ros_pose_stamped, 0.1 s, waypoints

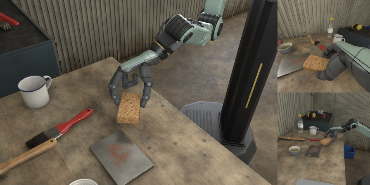R 405 622 73, 3 55 -83, 100 5 7, 57, tips 20 17 149, 30 93 150, 8 92 150, -14 51 67. Camera 288 1220 610, 11 -76 -64, -99 -15 0
pose: {position: {x: 0.4049, y: 0.6220, z: 0.0734}, orientation: {x: -0.654, y: -0.699, z: -0.222, w: 0.183}}
gripper: {position: 0.0570}
thumb: {thumb_x: 0.0198, thumb_y: 0.0165, thumb_z: 0.1488}
index: {index_x: 0.0304, index_y: 0.0928, index_z: 0.1499}
middle: {middle_x: 0.0085, middle_y: 0.0925, middle_z: 0.1500}
ring: {ring_x: -0.0142, ring_y: 0.0514, ring_z: 0.0672}

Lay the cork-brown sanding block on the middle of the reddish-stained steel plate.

pose: {position: {x: 0.4084, y: 0.6570, z: 0.0759}, orientation: {x: -0.575, y: -0.764, z: -0.204, w: 0.210}}
gripper: {position: 0.0423}
thumb: {thumb_x: 0.0206, thumb_y: 0.0323, thumb_z: 0.1469}
index: {index_x: 0.0297, index_y: 0.0845, index_z: 0.1488}
middle: {middle_x: 0.0083, middle_y: 0.0842, middle_z: 0.1485}
ring: {ring_x: -0.0138, ring_y: 0.0510, ring_z: 0.0674}
